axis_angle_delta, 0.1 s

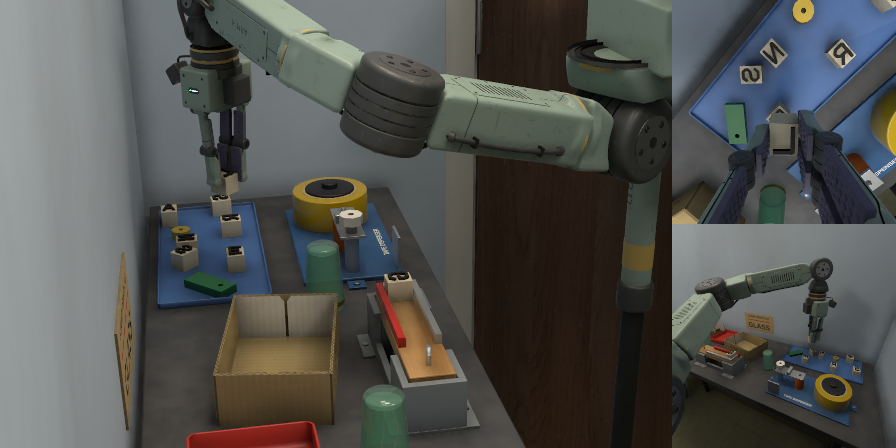R 699 -209 143, 0 0 -100, -80 -60 0, 23. Base. Camera 881 1225 649, -21 -90 -38, -97 24 -4

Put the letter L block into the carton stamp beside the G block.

position: -2.3 5.3 1.0; rotation: 0.02 0.05 1.00 8.0; gripper: 1.3
base: 0.0 0.0 0.0
